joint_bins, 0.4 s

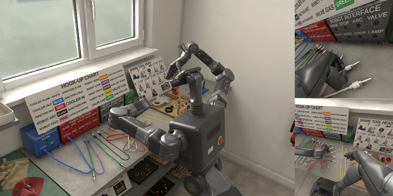R joints 144 72 -88 101 -58 95 -121, 396 -281 331, -27 55 -79, 94 -3 -34, 96, tips 15 -12 123, 21 106 124, 4 106 125, -13 107 122, -28 104 102. L joints 105 4 -103 87 -122 91 -47, 572 -34 6, 16 -16 -97, -73 -69 0, 0, tips 17 -37 106, 19 -54 108, 7 -44 70, -10 -40 61, -21 -40 56. Torso joints 169. Base. Camera -433 992 974, 56 -68 -47, -77 -64 2

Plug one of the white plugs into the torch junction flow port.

128 128 128 128 128 128 128 255 128 128 128 128 128 128 128 128 128 128 128 128 128 128 128 143 135 139 138 141 139 122 1 128 126 127 128 129 127 128 128 125 128 128 125 128 128 126 128 128 128 128
